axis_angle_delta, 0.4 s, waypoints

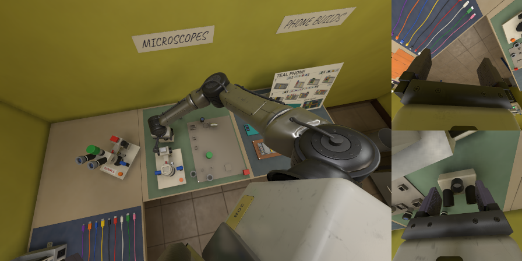R 508 -127 857, 0 0 -100, 75 66 0, 69. L 325 375 1142, 0 0 -100, 0 -100 0, 94. Base. Head -50 69. Camera 196 -43 1645, 23 -28 -93, -77 -64 0

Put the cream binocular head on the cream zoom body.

right position: -0.1 0.0 -3.7; gripper: 5.3
left position: 0.0 0.0 0.0
head: 0.1 0.0
